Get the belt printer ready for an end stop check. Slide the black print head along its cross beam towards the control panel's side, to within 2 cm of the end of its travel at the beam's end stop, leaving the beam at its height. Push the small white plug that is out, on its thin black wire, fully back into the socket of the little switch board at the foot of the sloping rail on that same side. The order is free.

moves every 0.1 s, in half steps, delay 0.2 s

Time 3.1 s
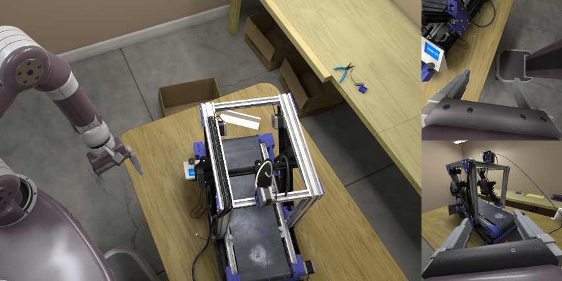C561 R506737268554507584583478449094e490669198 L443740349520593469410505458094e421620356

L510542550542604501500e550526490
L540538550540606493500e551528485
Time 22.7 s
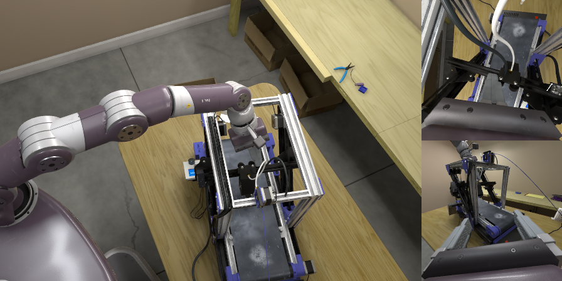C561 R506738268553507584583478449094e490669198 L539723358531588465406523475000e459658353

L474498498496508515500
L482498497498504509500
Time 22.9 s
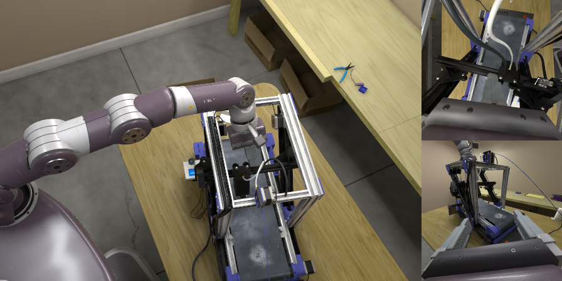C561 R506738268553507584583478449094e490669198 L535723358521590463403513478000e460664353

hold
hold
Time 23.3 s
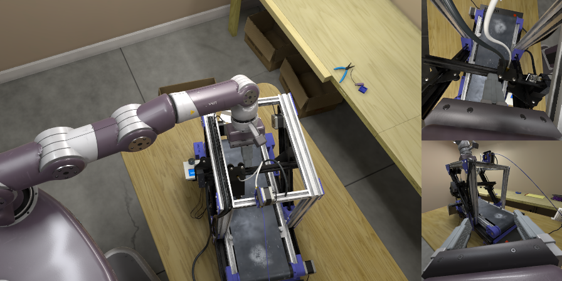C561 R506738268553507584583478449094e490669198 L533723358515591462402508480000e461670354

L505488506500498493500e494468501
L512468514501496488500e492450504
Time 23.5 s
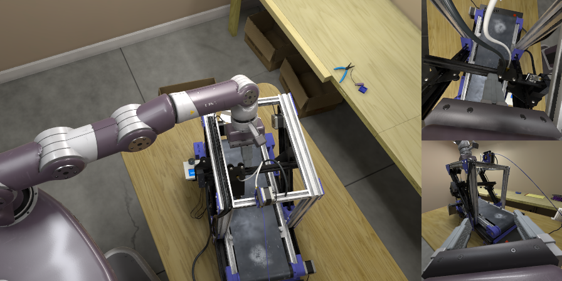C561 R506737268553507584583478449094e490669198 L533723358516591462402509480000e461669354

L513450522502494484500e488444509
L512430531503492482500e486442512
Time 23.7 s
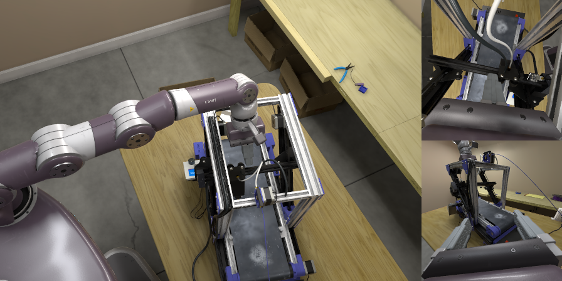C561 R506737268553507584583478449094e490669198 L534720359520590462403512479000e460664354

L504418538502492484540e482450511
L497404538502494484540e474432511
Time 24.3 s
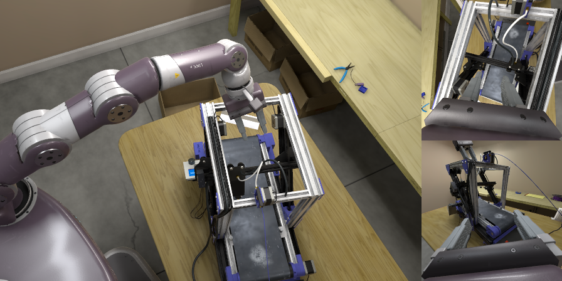C561 R506738268553507584583478449094e490669198 L534695369538586467409529472073e451639356

L470464500501498496500e469454492
L484482501e485478494
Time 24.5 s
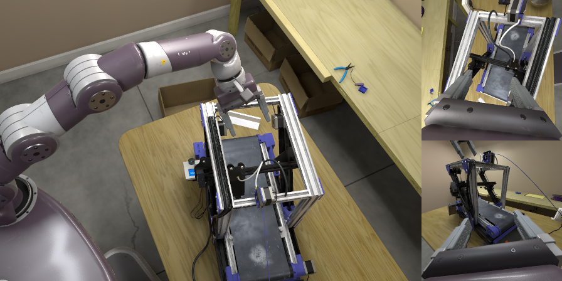C561 R506737268553507584583478449094e490669198 L529688369542585468410533471094e445630355

L494494501500500500500
hold
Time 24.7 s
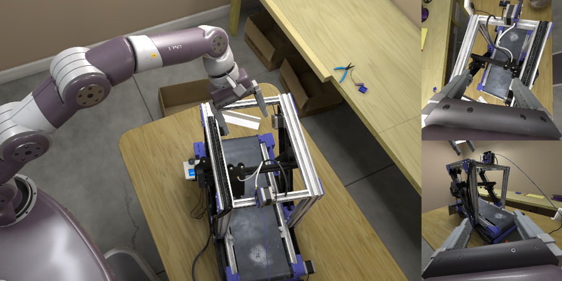C561 R506737268553507584583478449094e490669198 L528686369543585469411534471094e444627354

hold
hold
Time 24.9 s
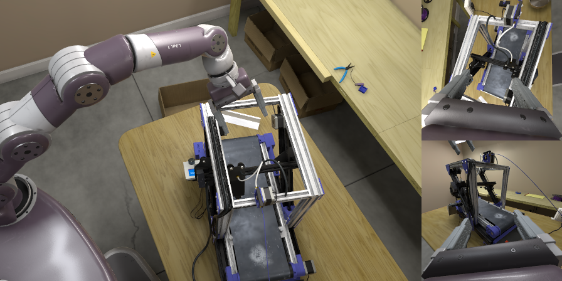C561 R506738268553507584583478449094e490669198 L528686369543585469411534471094e444627354

hold
hold
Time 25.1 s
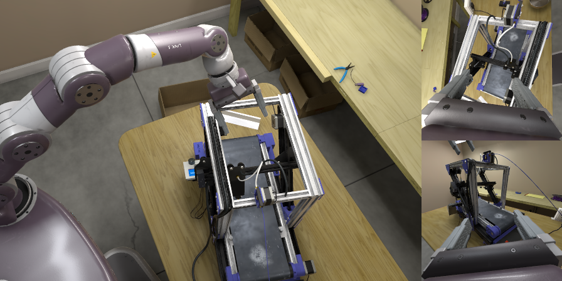C561 R506738268553507584583478449094e490669198 L528686369543585469411534471094e444627354

hold
hold
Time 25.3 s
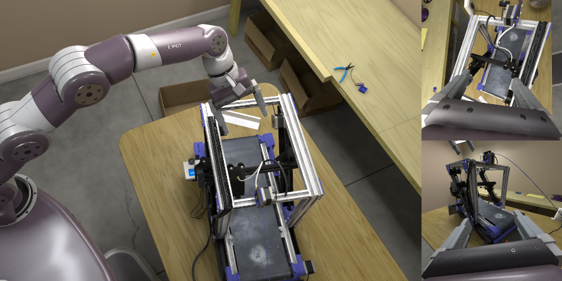C561 R506737268553507584583478449094e490669198 L528686369543585469411534471094e444627354

hold
hold
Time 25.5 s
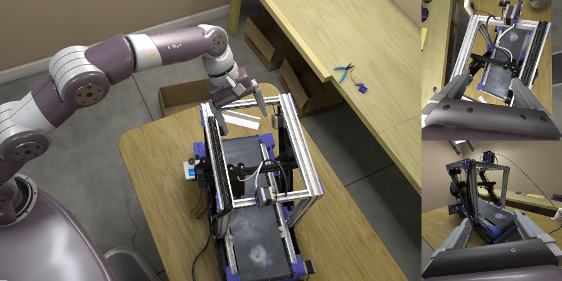C561 R506738268553507584583478449094e490669198 L528686369543585469411534471094e444627354

hold
hold
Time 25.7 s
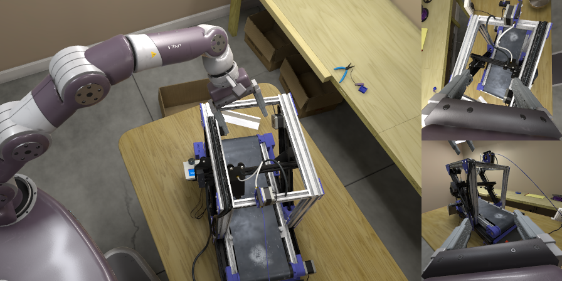C561 R506738268553507584583478449094e490669198 L528686369543585469411534471094e444627354

done
